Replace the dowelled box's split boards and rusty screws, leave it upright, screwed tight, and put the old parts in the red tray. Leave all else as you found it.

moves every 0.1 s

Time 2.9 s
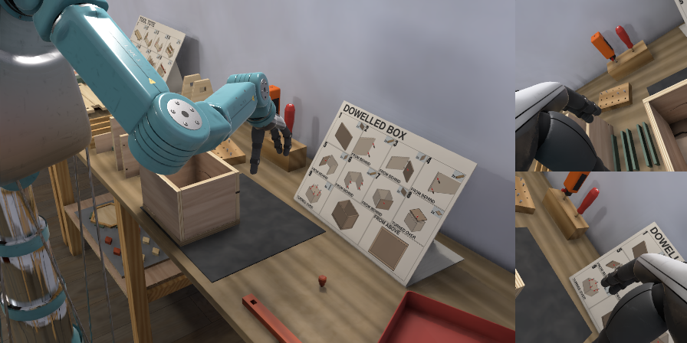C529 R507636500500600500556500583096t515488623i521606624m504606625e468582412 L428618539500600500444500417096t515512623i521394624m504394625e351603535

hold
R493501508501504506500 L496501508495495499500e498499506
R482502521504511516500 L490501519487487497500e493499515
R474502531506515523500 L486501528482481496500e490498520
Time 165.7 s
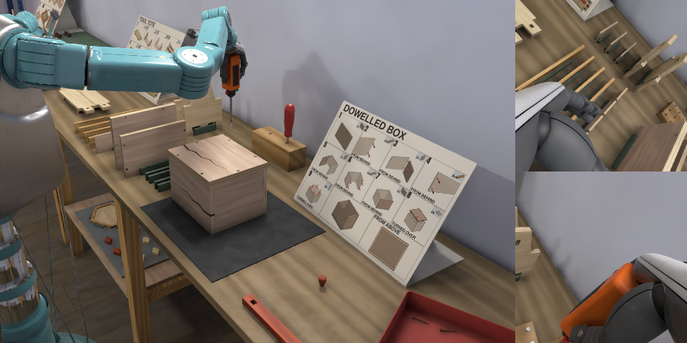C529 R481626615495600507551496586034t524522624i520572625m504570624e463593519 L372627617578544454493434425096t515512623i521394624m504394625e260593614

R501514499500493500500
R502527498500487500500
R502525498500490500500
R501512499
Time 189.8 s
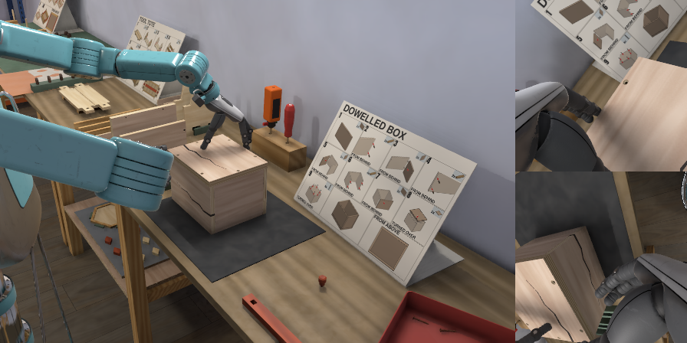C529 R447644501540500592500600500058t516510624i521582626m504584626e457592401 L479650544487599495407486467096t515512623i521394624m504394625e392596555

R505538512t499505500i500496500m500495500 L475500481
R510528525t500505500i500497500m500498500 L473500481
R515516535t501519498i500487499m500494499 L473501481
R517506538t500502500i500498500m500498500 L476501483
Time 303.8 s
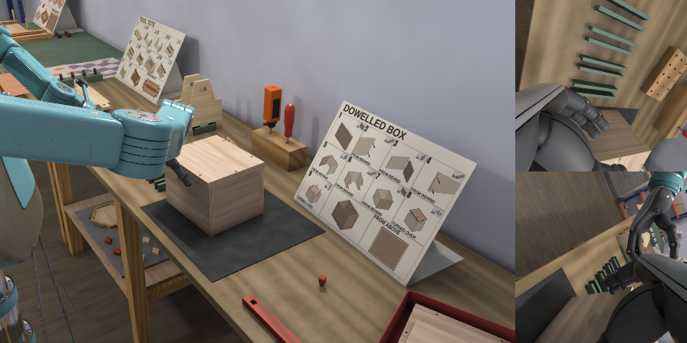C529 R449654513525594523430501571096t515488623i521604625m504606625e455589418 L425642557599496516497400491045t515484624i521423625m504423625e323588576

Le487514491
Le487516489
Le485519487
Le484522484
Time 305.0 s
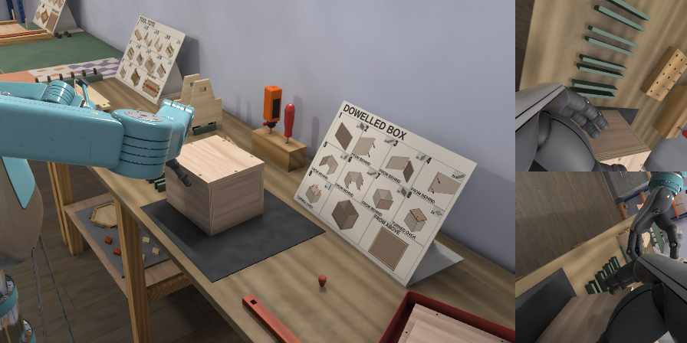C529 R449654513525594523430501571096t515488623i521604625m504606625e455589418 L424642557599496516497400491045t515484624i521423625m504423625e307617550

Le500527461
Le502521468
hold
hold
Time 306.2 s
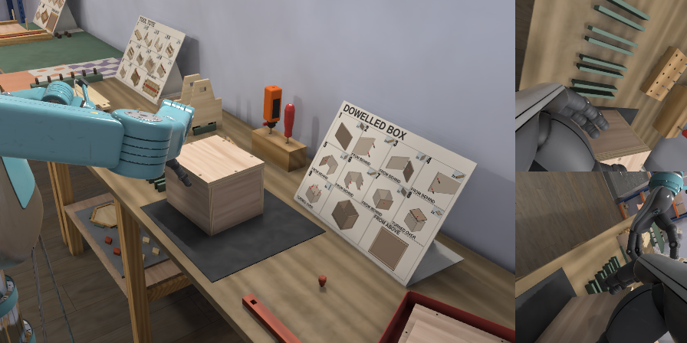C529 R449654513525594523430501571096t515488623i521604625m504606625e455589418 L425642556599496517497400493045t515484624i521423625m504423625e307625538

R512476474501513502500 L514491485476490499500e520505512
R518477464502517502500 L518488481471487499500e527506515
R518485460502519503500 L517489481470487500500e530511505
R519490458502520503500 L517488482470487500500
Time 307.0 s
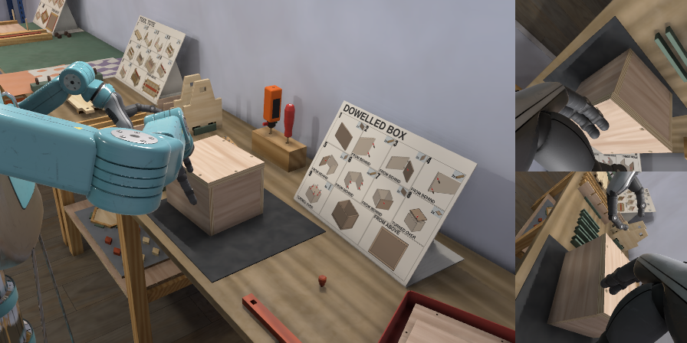C529 R464642479528595514478493597096t515488623i521604625m504606625e460581382 L439634542586523545483428568045t515484624i521423625m504423625e331636534

R519493458502520503500 L517492482470487500500e536512475
R520493458502520503500 L517492478471488502500e536509478
R520494458501520503500 L517492474471488504500e535504488
R520494458501520503500 L517492469471489507500e535499498
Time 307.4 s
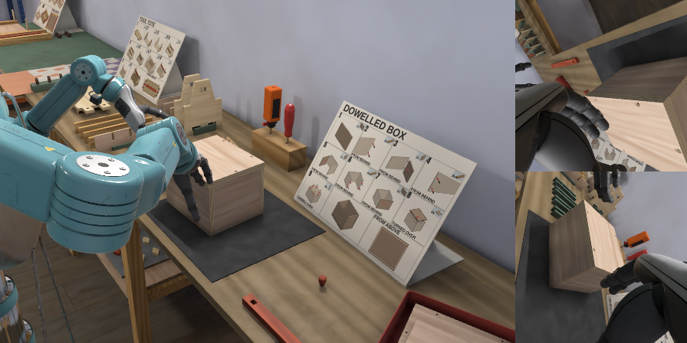C529 R473639461527596508507489599096t515488623i521604625m504606625e455581365 L445631532576546545471461588045t515484624i521423625m504423625e346639526

R519494458502520503500 L516492467471489509500e533495505
R519494458502520503500 L515492465471490510500e531493509
R520494458502520503500 L515492464471490510500e528492510
R520494458502520503500 L515493465471490510500e525492509
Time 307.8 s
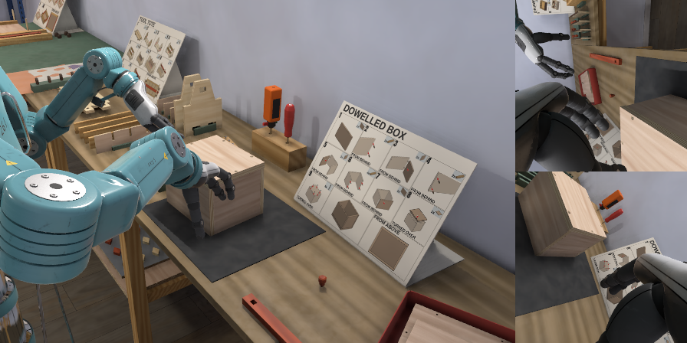C529 R481637443524597504536487592096t515488623i521604625m504606625e447579351 L451629517562572531461495592045t515484624i521423625m504423625e360637528

R520493458502519503500 L516493465471490510500e522491508
R520494458501519503500 L515493465471489510500e520491507
R520494458501520503500 L514494465471489512500e519492505
R520494458502521503500 L512494464473490514500e521491505
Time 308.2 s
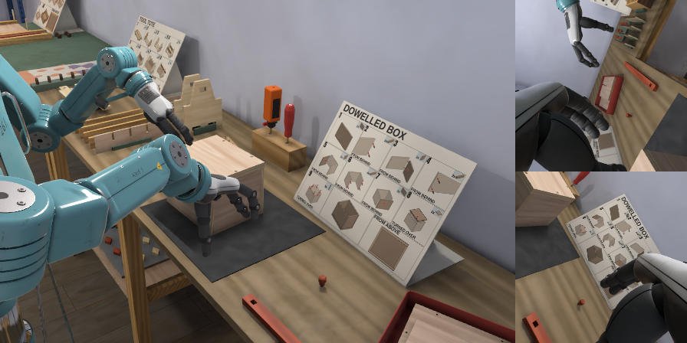C529 R489634425520598500562487578096t515488623i521604625m504606625e439576341 L457627501545589506445523580045t515484624i521423625m504423625e369633531

R520493458502520503500 L510493463475490517500e523488505
R520493457502520503500 L507494462477490520500e524486505
R520493457502520503500 L506494462478490521500e523485505
R520494458502520503500 L505495462478490522500e522486504
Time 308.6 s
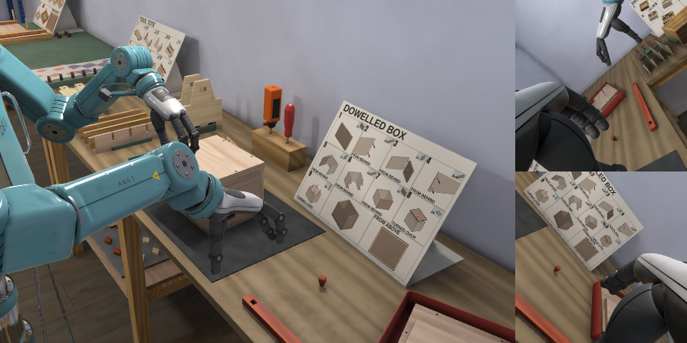C529 R497631407515599498582488556096t515488623i521604625m504606625e432573334 L459625484519596480427527563045t515484624i521423625m504423625e379628533

R520493458501520503500 L505496463478490522500e520486503
R520494458501520503500 L505496463478490522500e518487501
R520493458502520503500 L505495464479489522500e517487501
R520493457502520503500 L504496466483487524500e518485501
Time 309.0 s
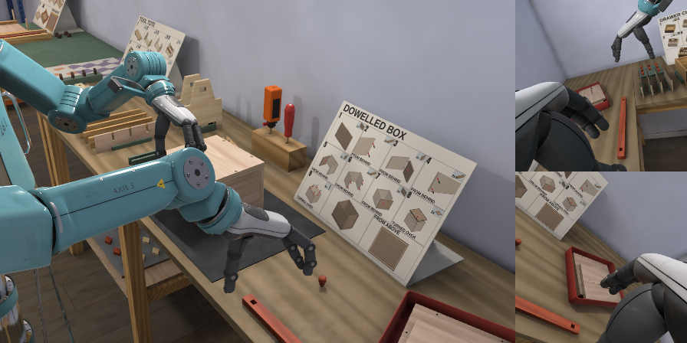C529 R505629389510599497595491529096t515488623i521604625m504606625e428570331 L460623467493588453411516543045t515484624i521423625m504423625e387622534

R520493457502520503500 L503496469487486525500e520482502
R520494457501520503500 L502496472489485526500e520483496
R520494457501520503500 L502497474491485527500e517490486
R520493458501520502500 L501497475492485527500
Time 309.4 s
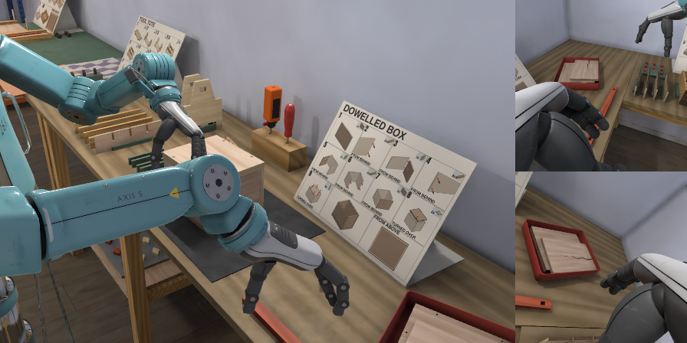C529 R513626371504600498600496500096t515488623i521604625m504606625e427569330 L460621455473573437404484523045t515484624i521423625m504423625e396615531

R520493457502520502500 L501497475493484527500
R520493457502520503500 L501497475493484528500
R518494460501519503500 L500497476493486526500e511494480
R512497476500512501500 L500498485496491516500e507495491
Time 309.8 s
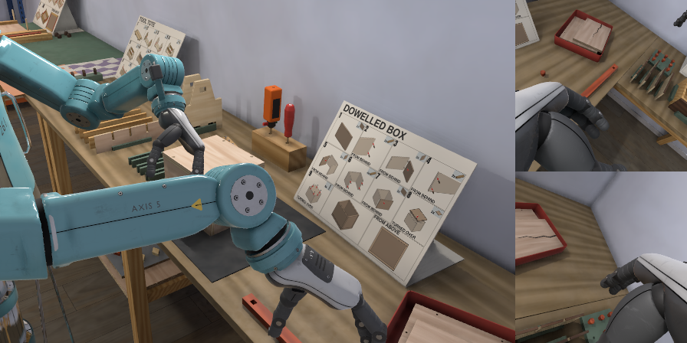C529 R521623354500600500596500473096t515488623i521604625m504606625e429569332 L459619444463554424414450507045t515484624i521423625m504423625e401614521

R504499491500504500500
R500499500 L500500500
hold
L500500500500500500500
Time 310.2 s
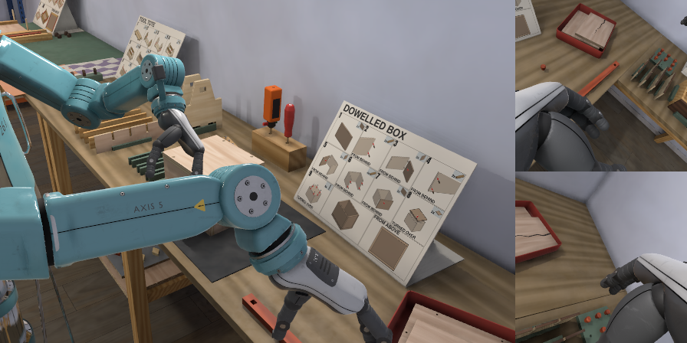C529 R521623353500600500596500472096t515488623i521604625m504606625e430570332 L459619444464553423414449505045t515484624i521423625m504423625e402613521

L500500500
hold
B501501504
B503504512
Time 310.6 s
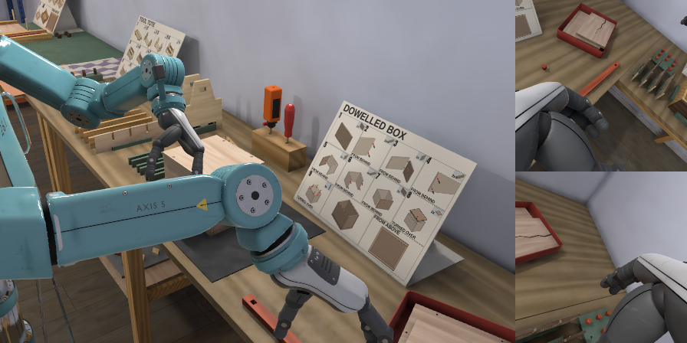C529 R522623355500600500596500473096t515488623i521604625m504606625e430570333 L459619445464553423414449505045t515484624i521423625m504423625e401613521

B506509522
B509513531
B511516539
B512518547
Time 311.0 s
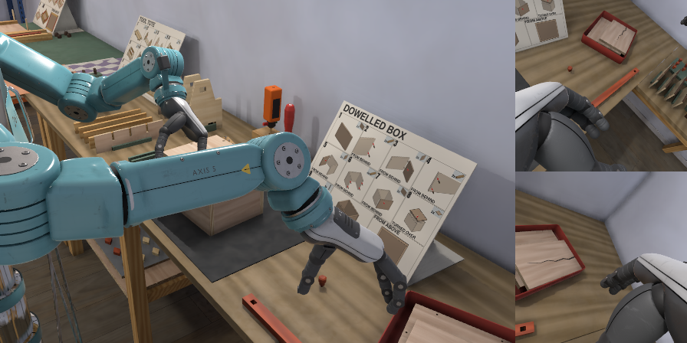C529 R532623380500600500598500483096t515488623i521604625m504606625e442570346 L461619463472553420414449496045t515484624i521423625m504423625e396613531

B514521555
B516524561
B517527567
B518529572
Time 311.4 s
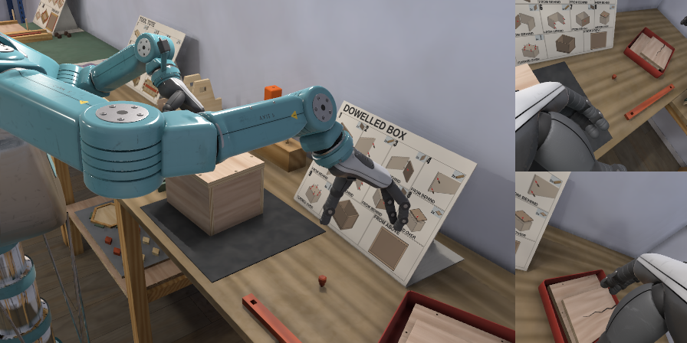C529 R545623427500600500600500502096t515488623i521604625m504606625e461570375 L458619495488553416417449479045t515484624i521423625m504423625e382613549

B518530576
B519531578
B520532580
B520532580
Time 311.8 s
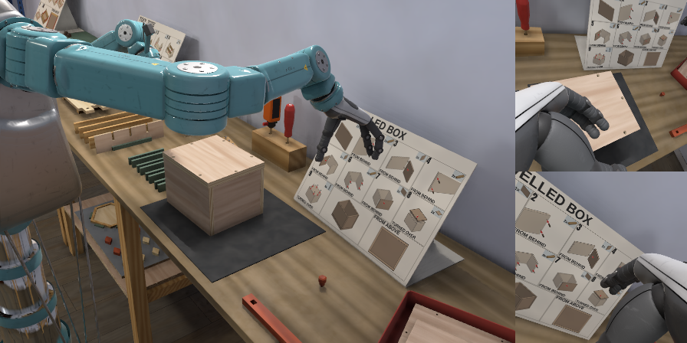C529 R546623489500600500597500526096t515488623i521604625m504606625e478570418 L446619534509553416424449460045t515484624i521423625m504423625e360613568

B520532580
B519532578
B519531576
B518529572
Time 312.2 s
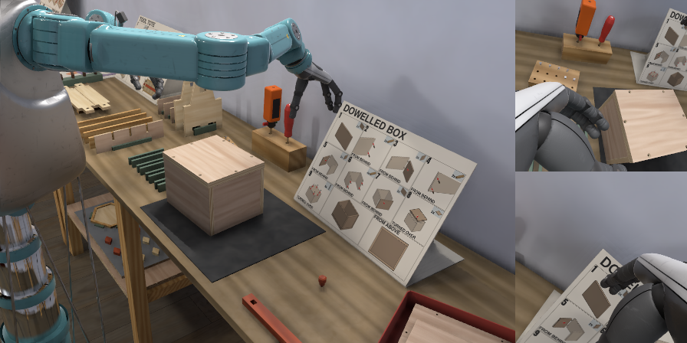C529 R533623548500600500588500548096t515488623i521604625m504606625e483570463 L425619569529553420436449443045t515484624i521423625m504423625e333613581

B517526567
B515524561
B514521555
B512519548
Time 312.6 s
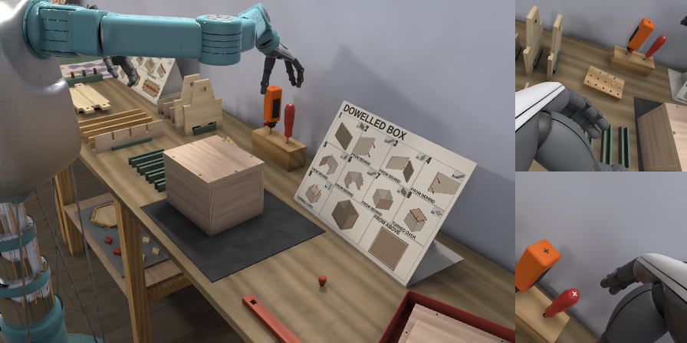C529 R514623590500600500578500563096t515488623i521604625m504606625e480570500 L404619591543553426447449433045t515484624i521423625m504423625e310613587

B511516540
B509512531
B506508522
B503505513
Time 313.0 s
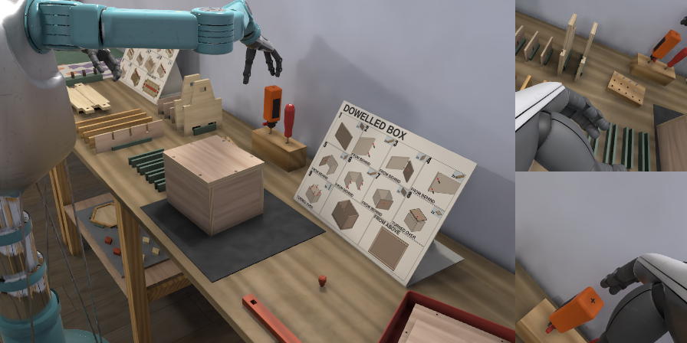C529 R502623610500600500572500569096t515488623i521604625m504606625e476570519 L393619600549553430453449428045t515484624i521423625m504423625e298613588

hold
hold
hold
hold
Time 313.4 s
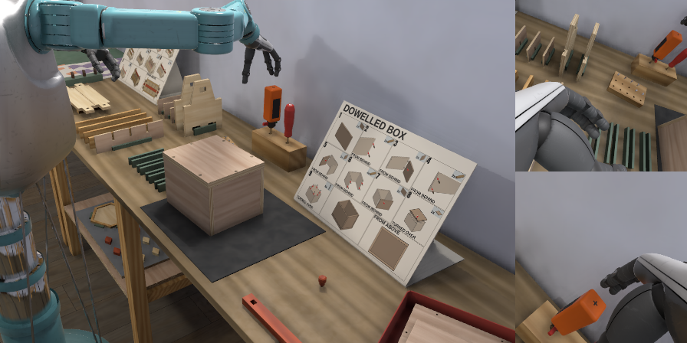C529 R502623610500600500572500570096t515488623i521604625m504606625e475570520 L393619600549553431453449428045t515484624i521423625m504423625e297613588

hold
R500500500
hold
hold
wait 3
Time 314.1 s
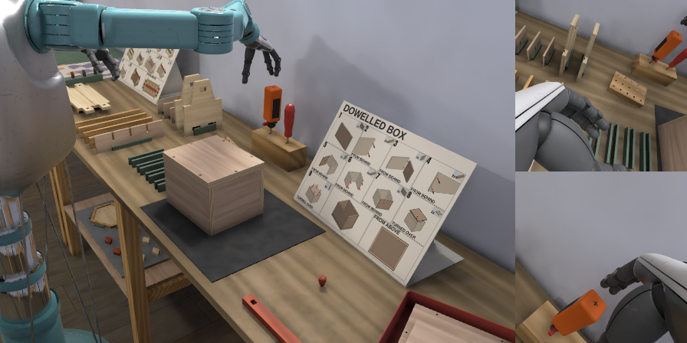C529 R502623610500600500572500570096t515488623i521604625m504606625e475570520 L392619600549553431453449428045t515484624i521423625m504423625e297613588

hold
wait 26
R512507507t500510501i500495500m501494500
R523515514i500489500m501488500
R525522515t500509501i500490500m500488500
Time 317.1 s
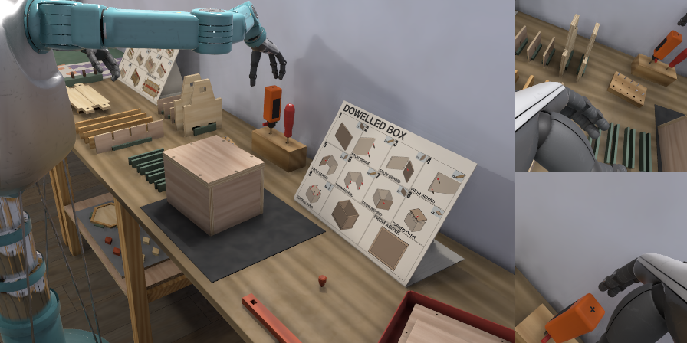C529 R508627613500600500572500570085t515497624i521595627m504598625e475571524 L392619600549553431453449428045t515484624i521423625m504423625e297613588

R521526513t500507500i500494499m500495500
R513531508m500496500
R505535503t500506501i500499500m500498500
R502537500t500501500m500497500
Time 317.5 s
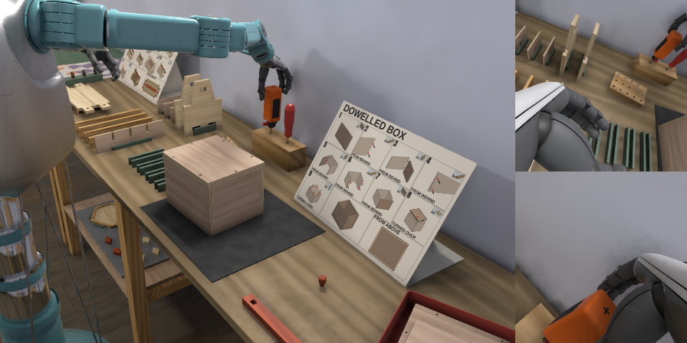C529 R512641616500600500572500570074t515503624i521592625m504593625e473576531 L392619600549553431453449428045t515484624i521423625m504423625e297613588

R501535500
R500523500
hold
hold
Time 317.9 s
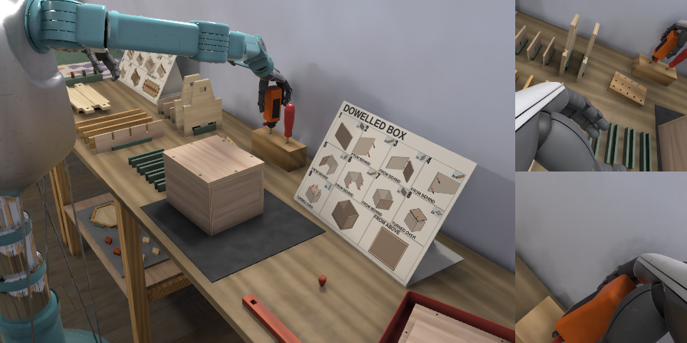C529 R513648616500600500572500570074t515502624i521592625m504592625e472579533 L392619600549553431453449428045t515484624i521423625m504423625e297613588

hold
hold
R500502500t500504500i500498500m500497500
R500505500t500506500i500496500m500495500
R500507500t500506500i500496500m500495500
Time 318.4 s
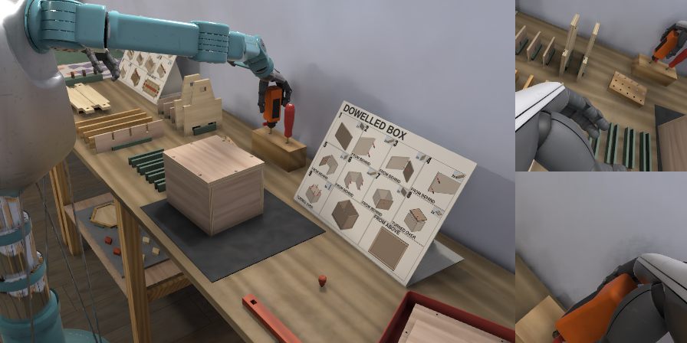C529 R513649616500600500572500570070t515505624i521590625m504589625e472580533 L392619600549553431453449428045t515484624i521423625m504423625e297613588

R500507500t500506500i500496500m500495500
R500506500t500505500i500496500m500495500
R500506500t500505500i500495500m500495500
Rt500504500i500495500m500495500
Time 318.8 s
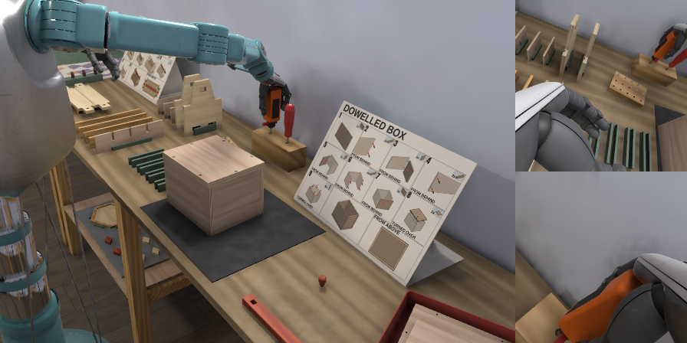C529 R513652616500600500572500570058t516511624i521585625m504583625e471581534 L392619600549553431453449428045t515484624i521423625m504423625e297613588

Rt500504500i500495500m500495500
R500501500t500499500i500501500m500495500
Rm500495500
Rm500495500
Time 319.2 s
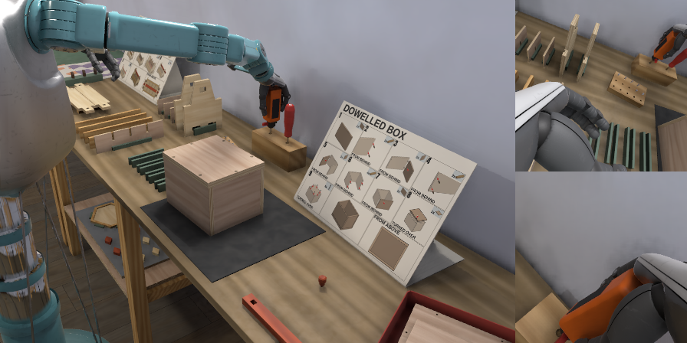C529 R513652616500600500572500570052t516513624i521583625m504577625e471581534 L392619600549553431453449428045t515484624i521423625m504423625e297613588

Rm500495500
Rm500495500
Rm500495500
Rm500495500
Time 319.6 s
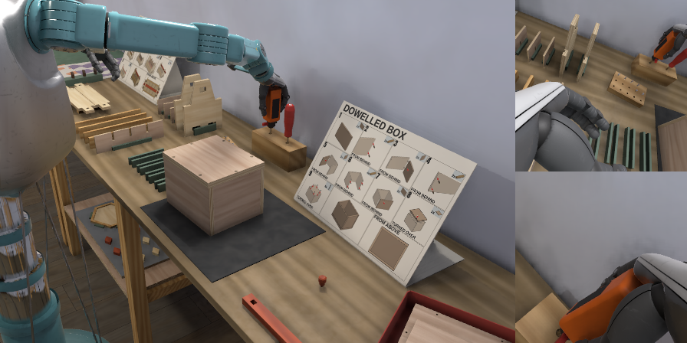C529 R513652616500600500572500570051t515512624i521584625m504572625e471581534 L392619600549553431453449428045t515484624i521423625m504423625e297613588

Rm500495500
Rt500510500i500494500m500498499
Rt501524497i500485499m500494498
Rt502536491i500477496m500489495
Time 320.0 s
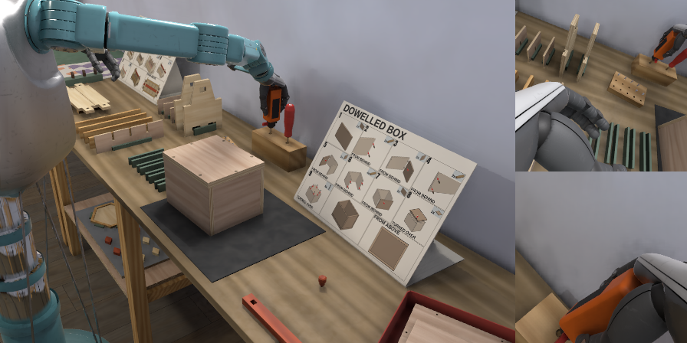C529 R513652616500600500572500570038t516519624i521575625m504570625e471581534 L392619600549553431453449428045t515484624i521423625m504423625e297613588

R500493500t503534490i500480496m500486495
R500479500t503537487i500481495m500480493 L501500501
R501462501i500480495
R500450500m501480493
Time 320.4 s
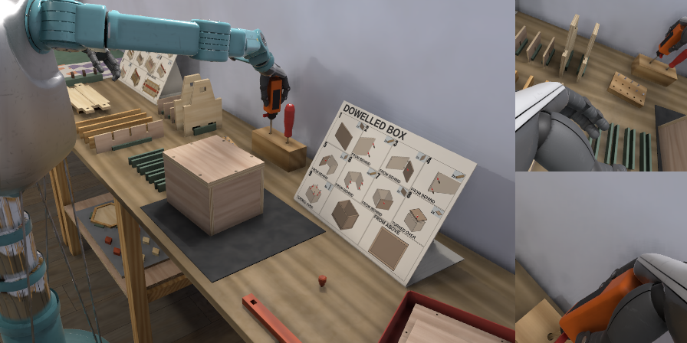C529 R513642616500600500572500570036t516520624i521573625m503569625e472578532 L393619601549553431453449428045t515484624i521423625m504423625e297613588

R491451505
R476461513e501486501
R464470520
R459473522
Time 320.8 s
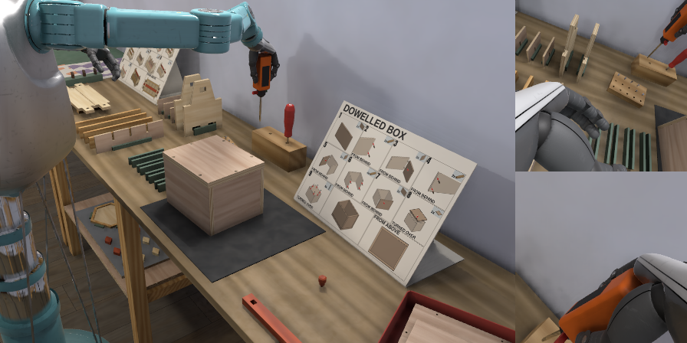C529 R502626622500600500572500570036t516520624i521573625m504569626e473573532 L393619601549553431453449428045t515484624i521423625m504423625e297613588

R459473521
R460473520 L500500500
R460473521500500500500
R459473522500500499500 Le498498503
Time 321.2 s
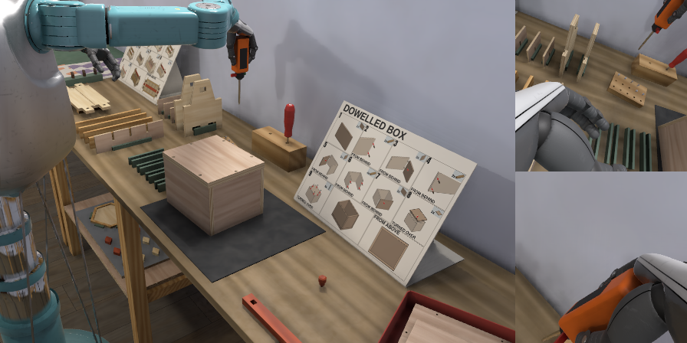C529 R485616631501600500572499570036t516520624i521573625m504569626e471571539 L393619601549553431453449428045t515484624i521423625m504423625e297613588

R459473521
R460473521e488490526 L499500501e495495505
R460473521e486488527 Le495495505
R460473521e484488528
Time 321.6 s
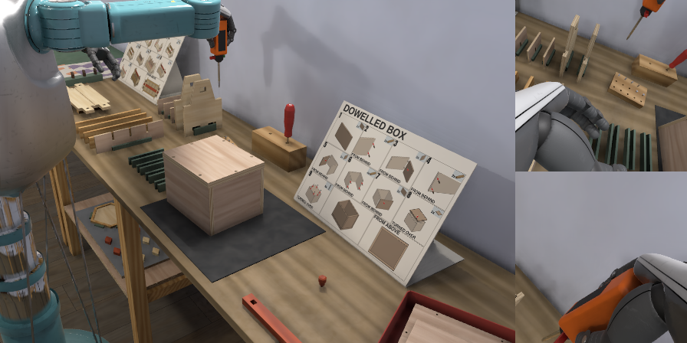C529 R468605640501600500572499570036t516520624i521573625m504569626e466567549 L393619601549553431453449428045t515484624i521423625m504423625e296611590

R459474521
R459475521
R458480522500500499500
R456488523
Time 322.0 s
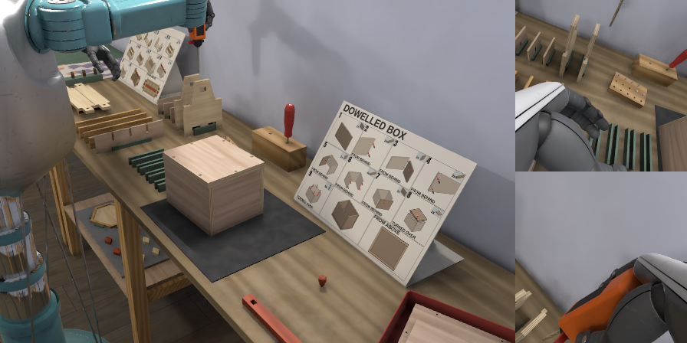C529 R451596649502600500572498570036t516520624i521573625m504569626e457563562 L393619601549553431453449428045t515484624i521423625m504423625e296611590

R454495524
R454501524t501537487i499481495m501480492e469496527
R464502518e474496521
R482500509
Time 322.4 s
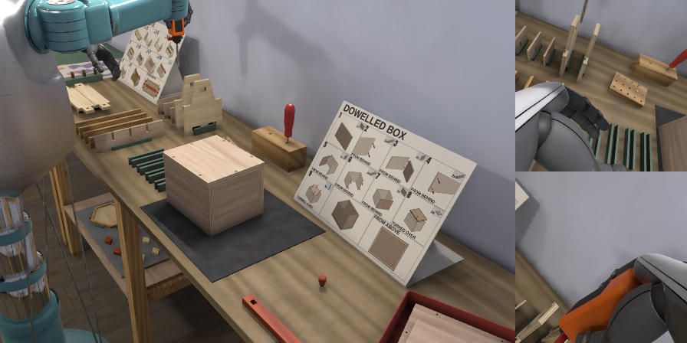C529 R434596658502600500572499570036t516520624i521573625m505569626e445562573 L392619601549553431453449428045t515484624i521423625m504423625e296611590

hold
hold
hold
B500499499
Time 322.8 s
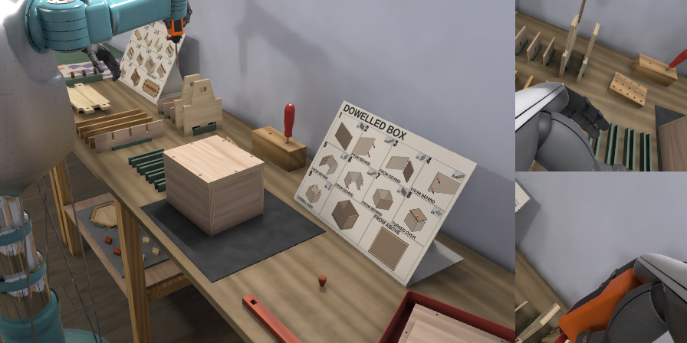C529 R435596658502600500572498569036t516520624i521573625m505569626e444562574 L393619601549553431453449428045t515484624i521423625m504423625e296611590

B496495490
B489487474
R503499497 L503499497500501500500 B482478456
B478471444
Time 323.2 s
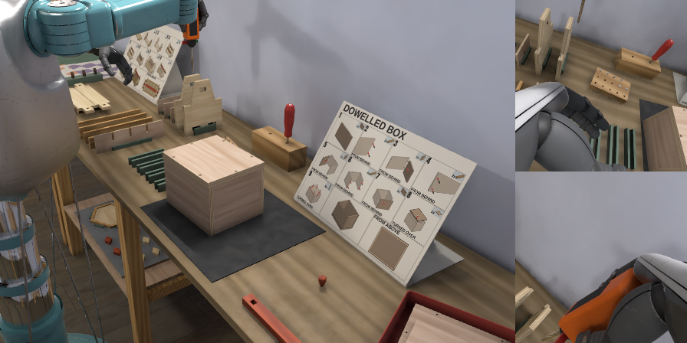C529 R453596642503600500578498562036t516520624i521573625m505569626e453562561 L406619589542552426446449434045t515484624i521423625m504423625e306611588

L503500497500500500500 B476469439
B476471442
L497500501 B480476451
B486483466
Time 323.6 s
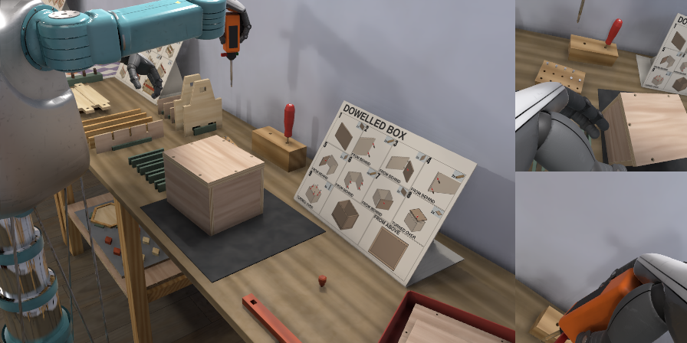C529 R484596609502600500587498549036t516520624i521573625m505569626e470562528 L429619565529553420436449443045t515484624i521423625m504423625e330611580

B494492484
hold
hold
hold
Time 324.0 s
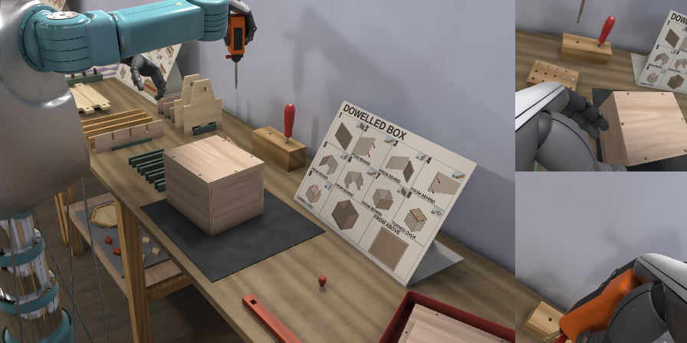C529 R485596607502600499588498548036t516520624i521573625m505569626e472562523 L430619564528552419435448444045t515484624i521423625m504423625e333611579

hold
hold
hold
hold
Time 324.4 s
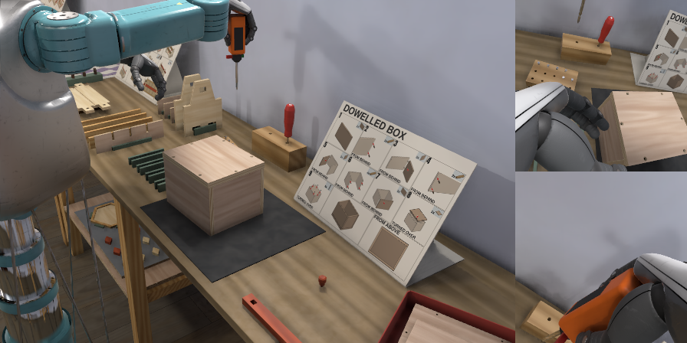C529 R486596607502600499588498547036t516520624i521573625m505569626e472562523 L430619563528552419435449444045t515484624i521423625m504423625e333611579

hold
hold
hold
R499519500
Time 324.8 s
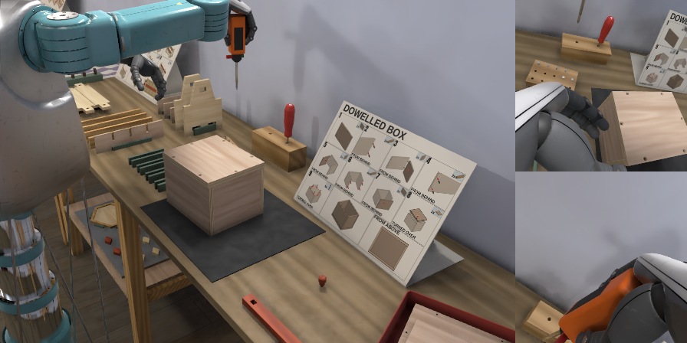C529 R486597606502600500588498547036t516520624i521573625m505569626e472562523 L430619563528552419435449444045t515484624i521423625m504423625e333611579

R499540501
R499551501
R499550501
R498549500e499521499
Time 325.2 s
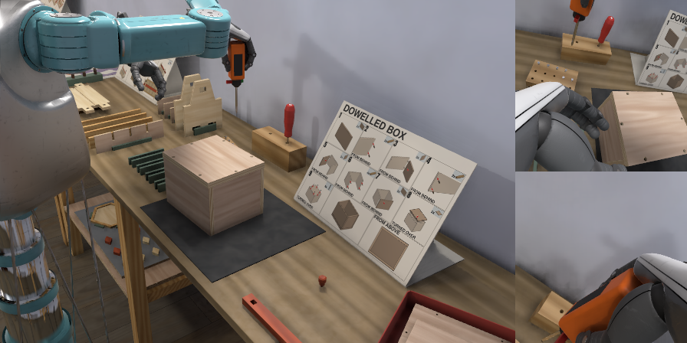C529 R485618607502600499588499547036t516520624i521573625m505569626e473572522 L430619563528552420435449444045t515484624i521423625m504423625e333611579

R498549500e498520500
R499549500e496521501
R499547500e495521501
R499531501
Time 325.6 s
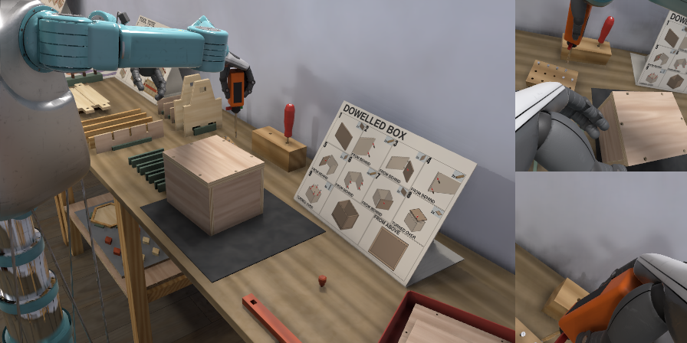C529 R485638607502600499588499547036t516520624i521572625m505569626e471580523 L430619563528552420435449444045t515484624i521423625m504423625e333611579

R499515500i499482495m500479491
R500504500500500499500
R500502500
R500501500
